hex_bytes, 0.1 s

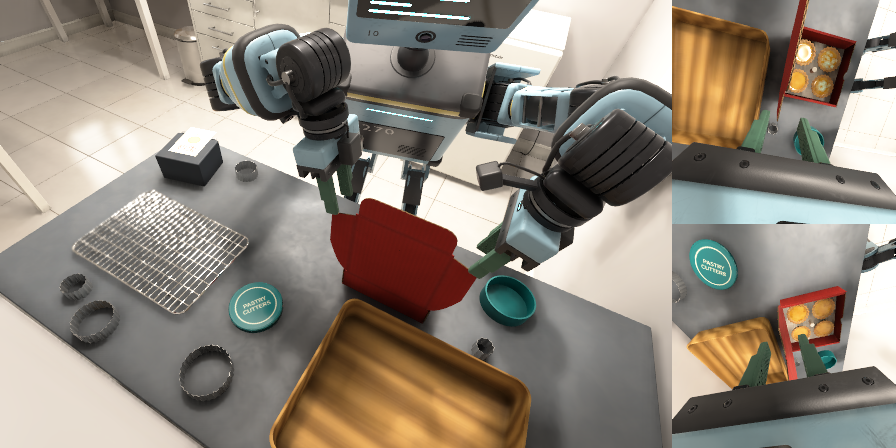R 28 389 403, 22 97 -12, 48 0 88, 40. L 239 390 291, -21 97 12, 49 0 87, 40. Base. Camera 628, 4 75 66, 100 -6 0

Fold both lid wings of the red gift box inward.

7F27E185A80D7FD7FCA3E8067D08518048017F2A3A800800800
